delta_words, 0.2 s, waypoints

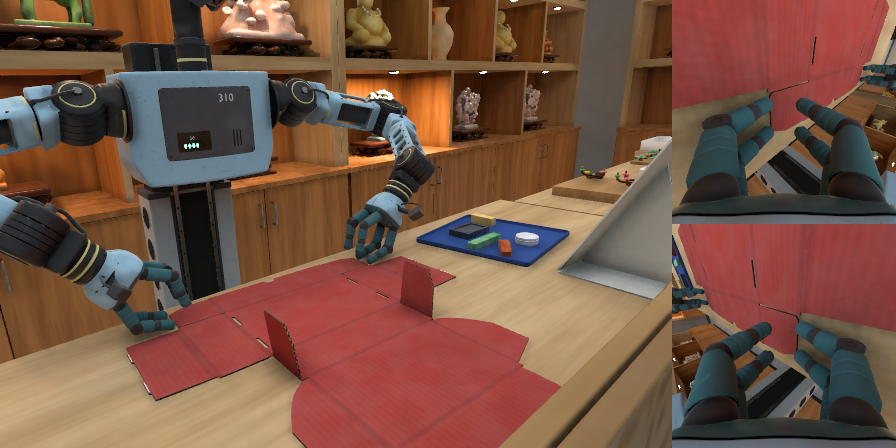R -273 316 640, 56 71 43, -57 71 -43, 24, tips 19 -20 131, 19 20 131, -19 20 131, -19 -20 131. L 40 316 875, -56 71 -43, -57 -71 -42, 23, tips 19 20 131, 19 -19 131, -19 -19 131, -19 20 131. Base. Camera 342, -1 28 96, 100 4 0

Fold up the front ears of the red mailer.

R right 2 away 5 open 1t500499500i500501499m500500499r500500500 L left 7 near 1 tipaway 0 open 1t500500500i500498500m500499501r500500500 B500500500
